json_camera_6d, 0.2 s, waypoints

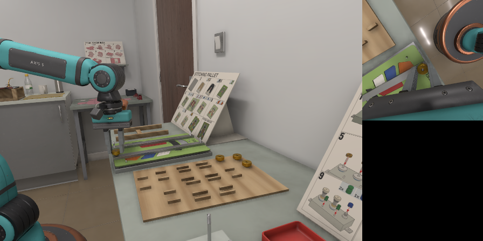R -207 91 749, 4 97 24, -100 5 -2, 26. Camera 310, -4 -97 -24
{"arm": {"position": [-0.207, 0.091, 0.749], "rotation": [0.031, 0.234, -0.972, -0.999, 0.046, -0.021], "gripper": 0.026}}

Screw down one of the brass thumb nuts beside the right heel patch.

{"arm": {"position": [-0.206, 0.093, 0.749], "rotation": [-0.547, 0.219, -0.808, -0.836, -0.088, 0.542], "gripper": 0.022}}
